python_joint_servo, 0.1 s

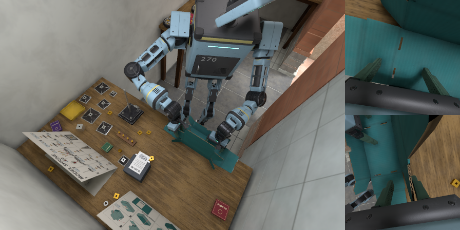R joints 77 48 -76 103 71 -69 -7, 490 -199 133, 18 26 -95, 86 -51 2, 44. L joints 58 7 -57 69 35 -81 17, 527 34 16, 17 -10 -98, -51 -86 0, 98. Torso joints 485. Base. Camera 945 -275 1116, -50 2 -86, -5 100 6
right.servo_j([1.338, 0.840, -1.323, 1.795, 1.244, -1.198, -0.118])
right.gripper.move(0.044)
left.servo_j([1.017, 0.124, -0.990, 1.213, 0.615, -1.406, 0.297])
left.gripper.move(0.098)
torso.move(0.485)
base.move(0.000, 0.000, 0.000)

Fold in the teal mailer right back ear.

right.servo_j([1.340, 0.838, -1.321, 1.783, 1.248, -1.196, -0.128])
left.servo_j([1.009, 0.117, -0.991, 1.171, 0.620, -1.367, 0.277])
torso.move(0.484)
